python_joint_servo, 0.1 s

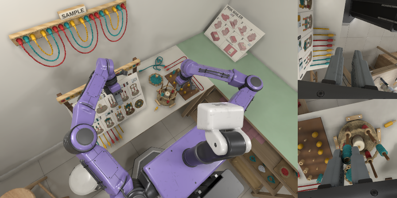R joints 132 85 51 128 -50 -110 79, 387 -332 211, 0 -1 -100, 3 100 -1, 17. L joints 119 14 62 71 98 129 -90, 470 68 312, -50 1 -87, -87 2 50, 19. Torso joints 781. Base. Camera 122 215 1096, 31 -33 -89, -59 -80 9
right.servo_j([2.309, 1.475, 0.888, 2.233, -0.868, -1.924, 1.383])
right.gripper.move(0.017)
left.servo_j([2.077, 0.246, 1.074, 1.232, 1.714, 2.260, -1.572])
left.gripper.move(0.019)
torso.move(0.781)
base.move(0.000, 0.000, 0.000)

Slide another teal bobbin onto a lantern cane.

right.servo_j([2.236, 1.475, 0.836, 2.238, -1.015, -1.789, 1.323])
right.gripper.move(0.013)
